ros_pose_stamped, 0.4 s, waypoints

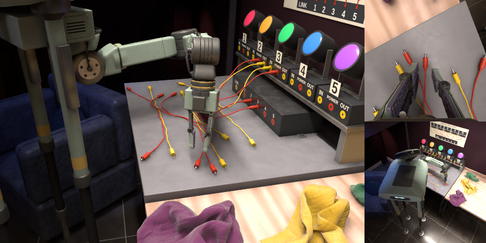R 335 -417 66, -15 -10 -98, -56 83 0, 26. Base. Camera -224 -979 516, 60 67 -44, 75 -66 0
pose: {position: {x: 0.3352, y: -0.4174, z: 0.0657}, orientation: {x: 0.290, y: -0.953, z: 0.025, w: 0.085}}
gripper: {position: 0.0264}
base: {forward: 0.0000, left: 0.0000, turn_left: 0.000}

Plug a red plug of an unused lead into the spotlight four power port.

pose: {position: {x: 0.3330, y: -0.4182, z: 0.0575}, orientation: {x: 0.290, y: -0.953, z: 0.025, w: 0.085}}
base: {forward: 0.0001, left: 0.0000, turn_left: 0.000}
